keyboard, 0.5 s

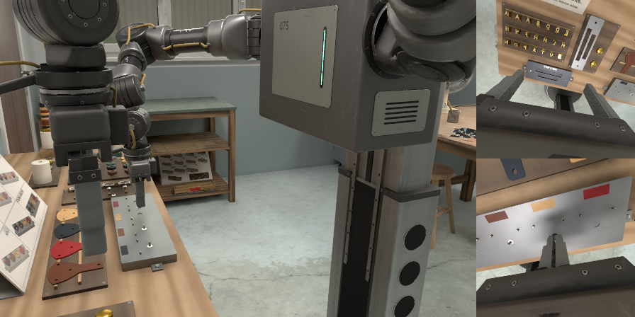R -254 406 942, 0 100 0, -35 0 94, 3. L -155 178 375, 0 100 0, -39 0 92, 110. Base. Camera 450, 0 29 96, 100 -1 0

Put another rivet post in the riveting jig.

R> d2 f3 s4 x3
